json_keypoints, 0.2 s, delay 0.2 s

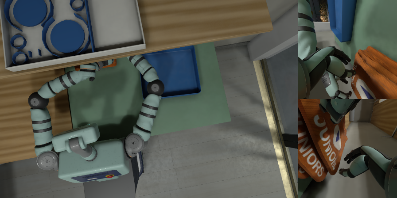R 791 -131 115, 71 15 -69, 0 98 20, 28, tips 13 19 104, 18 60 105, 3 60 105. L 662 -139 112, 67 7 -74, 0 100 10, 28, tips 12 -19 105, 18 -60 105, 3 -60 105. Base. Camera 251 -312 1244, 11 -2 -99, -17 -99 0
{"right": {"points": [705.3, -148.7, 197.1, 791.1, -154.8, 110.0, 790.9, -107.7, 119.8], "thumb": [12.5, 19.1, 104.2], "index": [18.2, 59.7, 105.2], "middle": [3.3, 60.0, 105.4]}, "left": {"points": [582.3, -148.1, 201.1, 662.3, -115.5, 114.4, 662.3, -163.3, 109.7], "thumb": [12.2, -19.0, 104.7], "index": [18.0, -59.6, 105.3], "middle": [3.3, -59.6, 105.3]}, "base": [0.0, 0.0, 0.000]}

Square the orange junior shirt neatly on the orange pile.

{"right": {"points": [705.4, -165.1, 188.3, 791.4, -171.1, 100.6, 791.1, -118.6, 113.3], "thumb": [12.5, 15.9, 104.2], "index": [17.7, 62.7, 105.2], "middle": [3.2, 62.9, 105.4]}, "left": {"points": [581.1, -162.4, 193.1, 661.4, -124.2, 108.1, 661.3, -177.0, 101.1], "thumb": [13.1, -16.3, 104.7], "index": [18.0, -61.6, 105.3], "middle": [3.3, -62.2, 105.3]}}
